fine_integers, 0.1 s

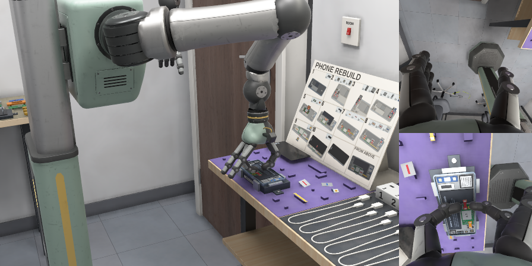R 427 -192 41, -3 -12 -99, -100 0 3, 12, tips 0 -16 129, 23 103 129, 0 14 130, -23 103 129. L 379 349 254, 0 0 -100, 0 -100 0, 126, tips 0 76 145, 23 -74 147, 0 -74 147, -23 -74 147. Base. Camera -225 -1324 632, 36 87 -34, 92 -40 -4
42723,-19178,4128,21440,-21480,918,1202,0,-1562,12907,2303,10277,12892,0,1411,13047,-2303,10250,12929,37937,34912,25446,31415,14,-39,12610,0,7574,14486,2303,-7403,14656,0,-7403,14656,-2303,-7403,14656,0,0,0

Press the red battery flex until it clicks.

42739,-19150,4366,22234,-20781,1027,707,0,-1162,12907,2303,10315,12847,0,1111,13047,-2303,10241,12938,37928,34906,25452,31425,14,-36,12610,0,7574,14486,2303,-7403,14656,0,-7403,14656,-2303,-7403,14656,0,12,2
